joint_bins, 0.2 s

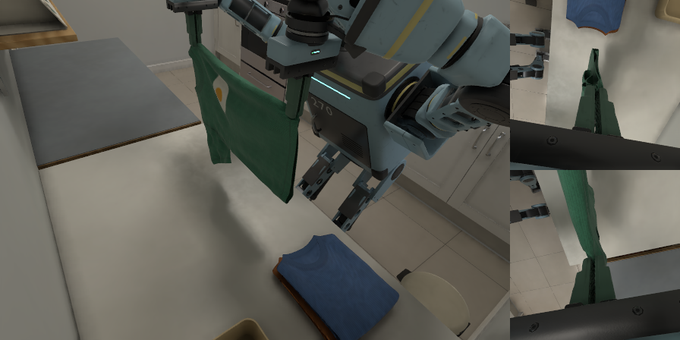R joints 156 36 -89 87 -59 112 -32, 473 -201 367, -1 1 -100, 100 -1 -1, 4. L joints 162 34 -98 88 -56 107 -35, 474 192 365, 0 1 -100, 100 -1 0, 4. Torso joints 365. Base. Camera 816 536 626, -47 -60 -65, -82 57 6

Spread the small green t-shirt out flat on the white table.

128 128 128 128 128 128 128 10 128 128 128 128 128 128 128 9 128 128 128 128
